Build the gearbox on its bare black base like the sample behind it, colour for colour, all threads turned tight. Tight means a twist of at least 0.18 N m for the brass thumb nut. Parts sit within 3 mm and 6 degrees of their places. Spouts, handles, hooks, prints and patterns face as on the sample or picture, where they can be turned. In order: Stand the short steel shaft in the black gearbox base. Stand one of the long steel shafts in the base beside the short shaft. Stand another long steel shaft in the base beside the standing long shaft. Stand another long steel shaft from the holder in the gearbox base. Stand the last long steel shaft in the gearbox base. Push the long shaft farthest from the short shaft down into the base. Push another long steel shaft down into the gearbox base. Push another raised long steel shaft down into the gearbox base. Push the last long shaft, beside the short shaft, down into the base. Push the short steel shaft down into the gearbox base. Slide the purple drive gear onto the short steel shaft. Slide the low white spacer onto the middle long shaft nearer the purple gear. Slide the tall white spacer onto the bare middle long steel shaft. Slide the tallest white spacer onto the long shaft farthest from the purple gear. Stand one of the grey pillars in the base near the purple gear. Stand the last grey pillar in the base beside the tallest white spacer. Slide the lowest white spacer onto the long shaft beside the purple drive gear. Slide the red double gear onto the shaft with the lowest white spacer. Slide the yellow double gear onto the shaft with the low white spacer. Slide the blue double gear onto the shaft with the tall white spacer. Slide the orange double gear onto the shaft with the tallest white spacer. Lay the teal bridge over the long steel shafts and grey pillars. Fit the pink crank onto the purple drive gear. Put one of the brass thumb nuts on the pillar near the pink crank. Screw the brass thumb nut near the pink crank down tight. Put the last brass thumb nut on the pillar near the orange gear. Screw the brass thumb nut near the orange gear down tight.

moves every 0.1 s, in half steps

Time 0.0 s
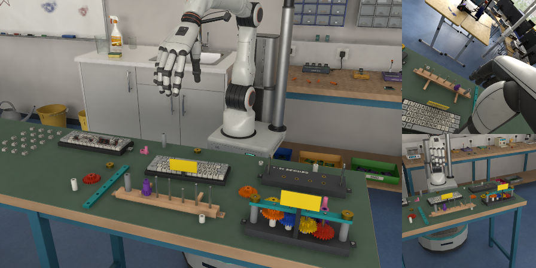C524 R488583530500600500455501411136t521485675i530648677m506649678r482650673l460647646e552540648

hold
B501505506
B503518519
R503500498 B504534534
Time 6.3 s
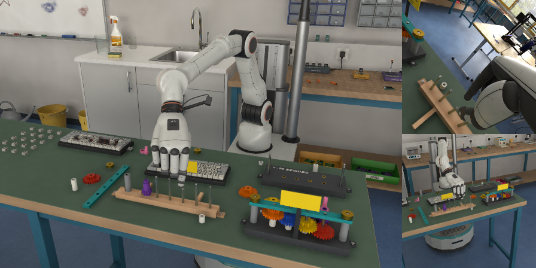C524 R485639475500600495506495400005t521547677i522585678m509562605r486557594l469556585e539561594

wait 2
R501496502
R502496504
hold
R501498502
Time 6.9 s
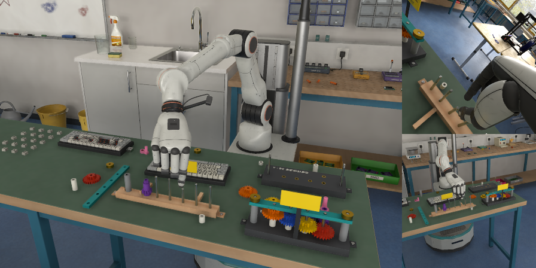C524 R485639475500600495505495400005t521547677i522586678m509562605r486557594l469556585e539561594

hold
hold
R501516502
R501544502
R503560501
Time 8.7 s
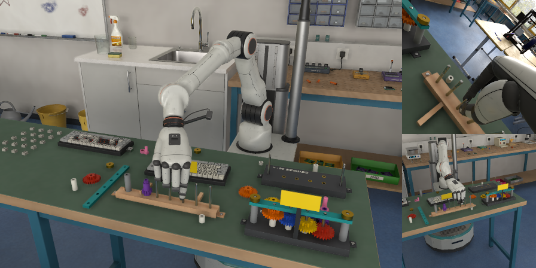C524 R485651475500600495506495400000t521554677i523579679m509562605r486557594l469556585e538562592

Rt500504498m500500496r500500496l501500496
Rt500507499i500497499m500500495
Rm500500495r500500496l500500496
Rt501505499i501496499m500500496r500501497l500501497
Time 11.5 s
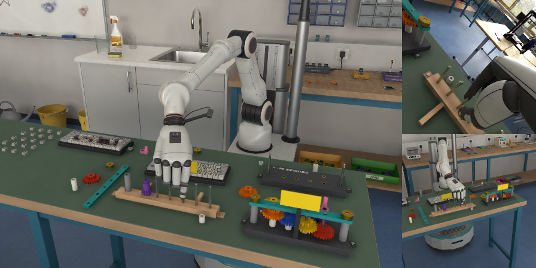C524 R486650476500600495506495400005t521547677i522586679m509561605r486557593l470556584e539561593

R503498501t500506500i500493500
R503500501502500499500t500506500i501493500
Rt500506499i501492499
Rt500506499i501493499
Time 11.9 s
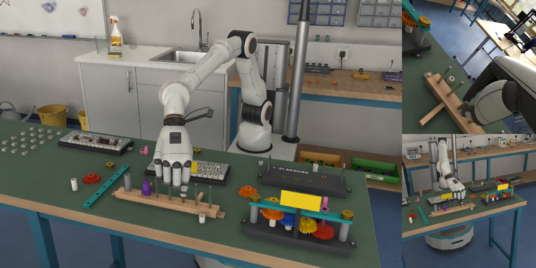C524 R486650476500600496505496400000t521553677i523578679m509561605r486557593l470556584e538561593

Rt500503499i500496499
Rt501504498i501495498m500500497r500500497l500500498
Rm500500496r500500496l501500496
Ri501496499m500500495r500500496
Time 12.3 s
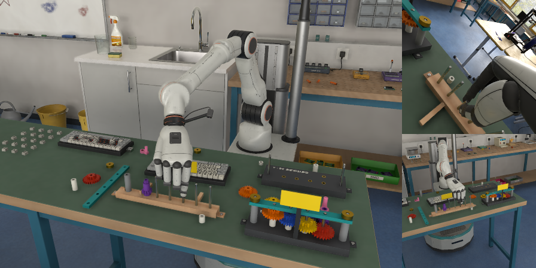C524 R486650476500600496506496400000t522553676i523577678m509562602r486557590l470556581e538562593

Rt500504499m500500496r500501496l500501497
hold
Rm500501497r499501498l500501498
hold
hold
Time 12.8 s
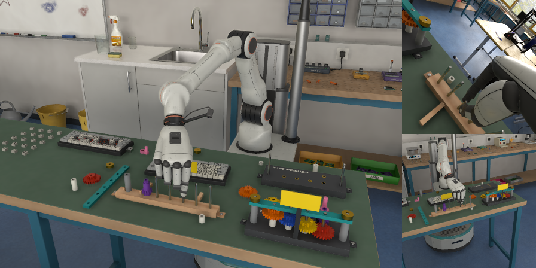C524 R486650476500600496506496400000t521552676i523577679m509563597r486558587l469557578e538561593

R501484502t501508498i501493497r500500499
R503466501t502513496i502488495m500500498r500501498l501501498
R508444503t502515496i502486495m500500496r500501496l501501497
R520432508500498500500m500500496r500501496l500501497
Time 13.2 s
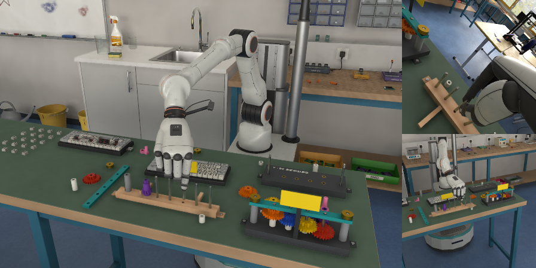C524 R487642476500600495506495400000t522554676i523577678m509563594r486559584l470558576e540561594

R551438517500492500500m500500496r500501496l500501497
R585460527500486500500m500501496
R605480531500484500500r499502498l500501498
R608492534500482500500
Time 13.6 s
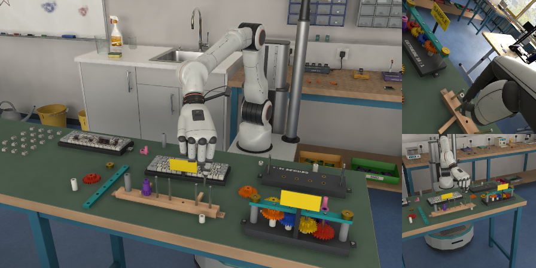C524 R506634481500600495516495401000t522554677i523577678m509564590r486561580l469559573e548556603

R605498533501482497500
R605498533501482497500
R608498534501482497500
R610498533502482499500
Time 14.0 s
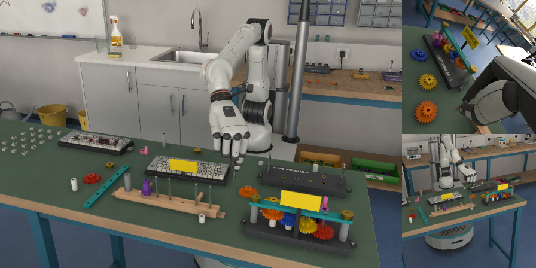C524 R529634488500600495528495404000t522554677i523577678m509564590r485561580l469560572e557553614

R607500532502482499500
R607500532501482497500
R605498533501484497500
R605498533501484497500
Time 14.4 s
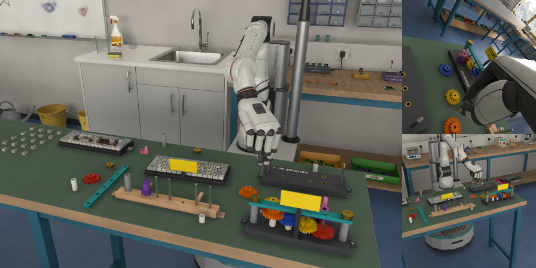C524 R552634495500600495540495409000t522554677i523577678m509564590r485561580l469560572e562552624

R608498534501482497500
R605498533501482497500
R605498533501482497500
R606498530501482497500
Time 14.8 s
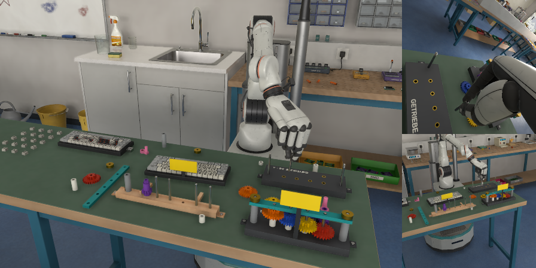C524 R576633502501600495552495415000t522554677i523577678m509564590r485561580l469560572e563552632

R607498532501482497500
R605498533500482496500
R600504531500484496500
R588508525501486497500
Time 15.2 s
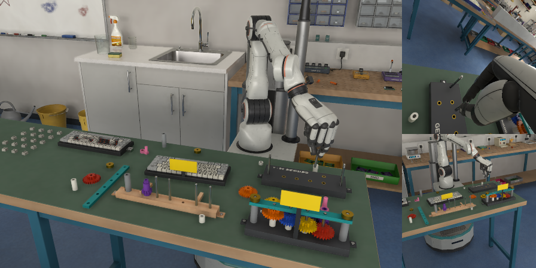C524 R598634509502600495562495422000t522554677i523577678m509564590r485561580l469560572e562553636

R563520520501488497500
R539528512
R518520505
hold
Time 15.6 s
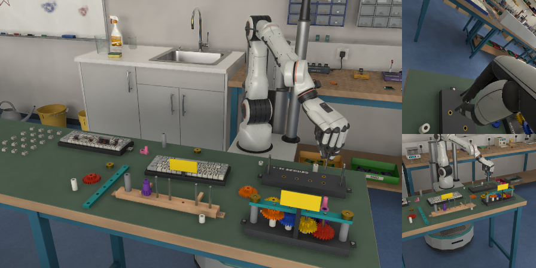C524 R606638511502600496565495424000t522554677i523577678m509564590r485561580l469560572e561552635

hold
hold
R499500503
R499504503501498497500
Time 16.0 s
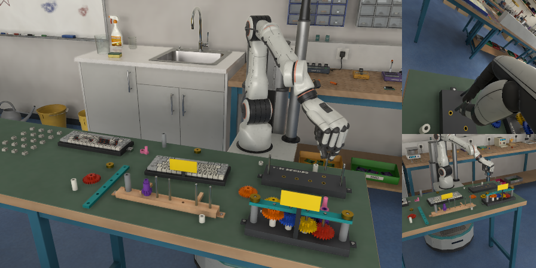C524 R606638511503600496565495424000t522554677i523577678m509564590r485561580l469560572e561552635

R496520500504498494500
R491536500509498491500
R493528499507500492500
hold
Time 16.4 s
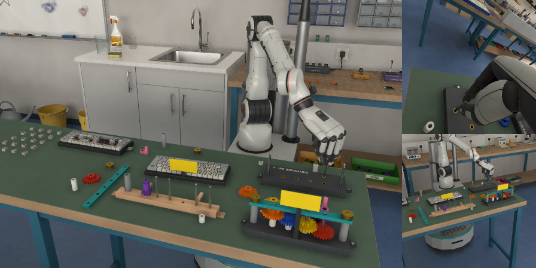C524 R605644511509600500566495425000t522554677i523577678m509564590r485561580l469560572e562552631

hold
hold
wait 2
R496500502
R495500503
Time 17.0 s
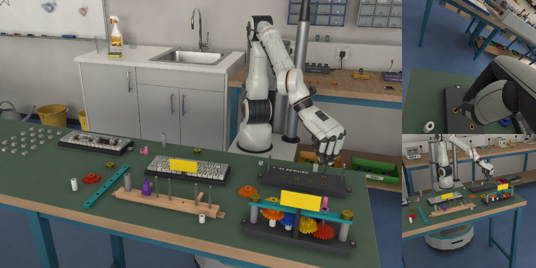C524 R605644511509600500566495425000t522554677i523577678m509564590r485561580l469560572e562552631

R496500502
hold
hold
R501500502499500503500
R501502502
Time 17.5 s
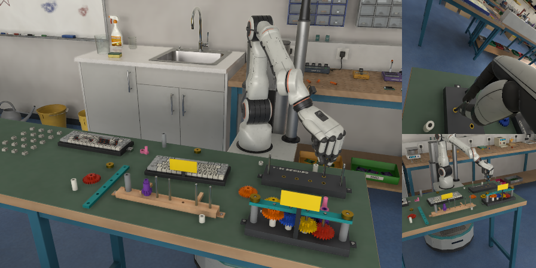C524 R605644511508600500566495425000t522554677i523577678m509564590r485561580l469560572e562552631

R501506502
R498508501
R498506501
hold
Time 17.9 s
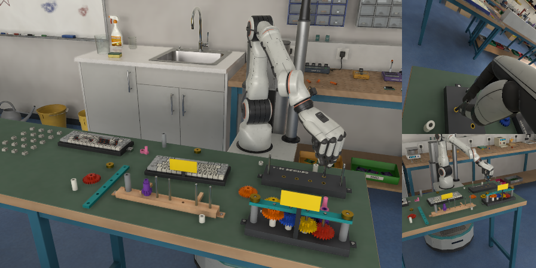C524 R605645511507600500566495425000t522554677i523577678m509564590r485561580l469560572e562552631

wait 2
Rt501507498i501493498
Rt499500500i500499500
Rt500499500i500501500
Rt500498500i500501500
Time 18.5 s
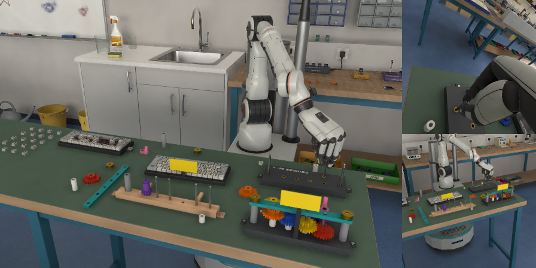C524 R605645511507600500566495425000t521552677i523578679m509564590r485561580l469560572e562552631

Rt501498500i500502500
Rt501498500i500503500
Rt500495500i499508499m500498504r500499502l501497503
Rt500496500i499507500m500497506r501495505l500498504
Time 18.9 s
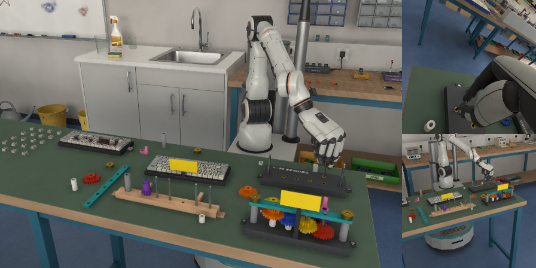C524 R605646511507600500566495425000t522550677i523580678m509564590r485561580l469559573e562552631

Rt500498500i499504500m500499511r500497509l501498508
Rm500500508r500499506l501500505
Rm500500506r500500504l501500503
Rm500500503r500500503l500500502
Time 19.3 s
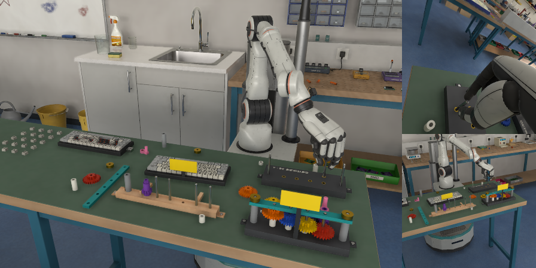C524 R605646511507600500566495425005t522547677i522586678m509561602r486557589l469557580e562552631

R498484501m499500503r500500503l500500502
R498460501m499501503r500500503l500500502
R482442495r500500503l501500502
R454440485500504500500r500500502
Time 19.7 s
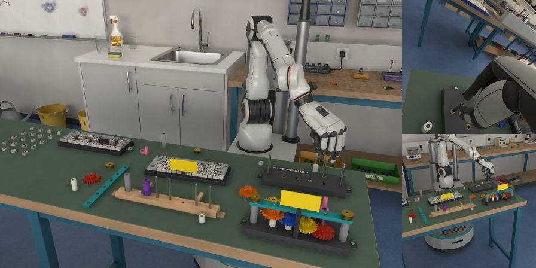C524 R604638511507600500566495425005t522547677i522586678m509562605r486557593l469557583e562552633

R428456471501506502500l501499501
R410478462499508503500
R399494458499510503500l500499501
R396498458499510503500
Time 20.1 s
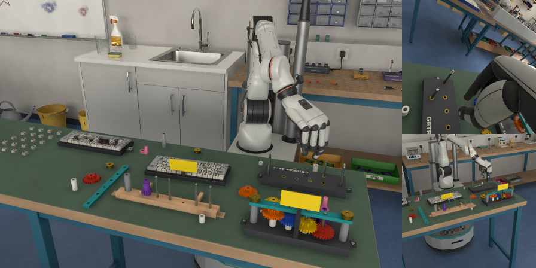C524 R585632503507600499561495421005t522547677i522586678m508562605r486557594l470556584e563552629

R396496458499510503500
R398496457499510503500
R399496458499508503500
R397498459499508503500
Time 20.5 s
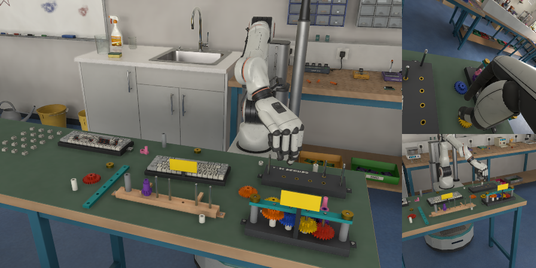C524 R563632493506600498555495417005t522547677i522586678m508562605r486557594l469555585e561552619

R396498458499510503500
R398496457497510504500
R399496458497510504500
R397496459497510504500
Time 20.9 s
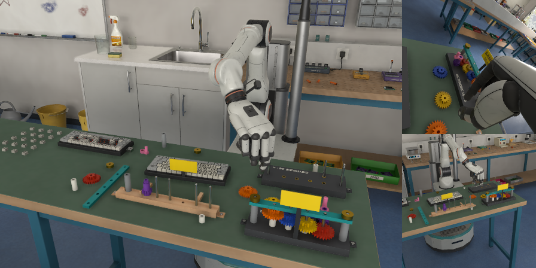C524 R541631483505600497549495413005t522547677i522586678m508562605r486557594l469555585e555554607

R399496458499510503500
R399496458499510503500
R402498459497510504500
R410502462497508504500
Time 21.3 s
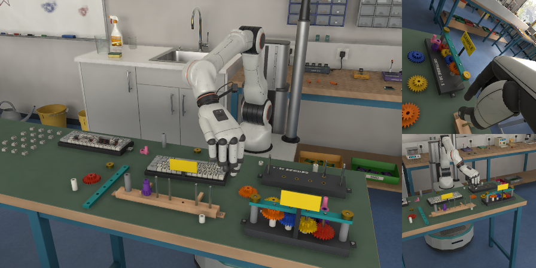C524 R521631475504600497544495410005t522547677i522586678m508562605r486557594l469555585e546559595

R428510471497508504500
R451524482
R476522492
R492510497499502503500
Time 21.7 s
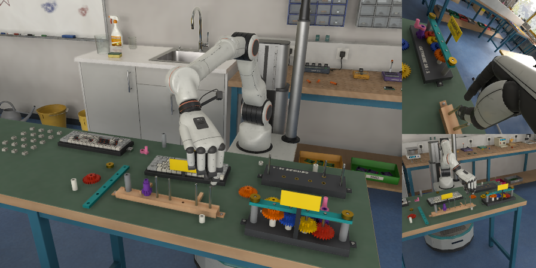C524 R506635469503600496540495409005t522547677i522586678m508562605r486557594l469555585e540563589

R500500500
hold
hold
hold
hold
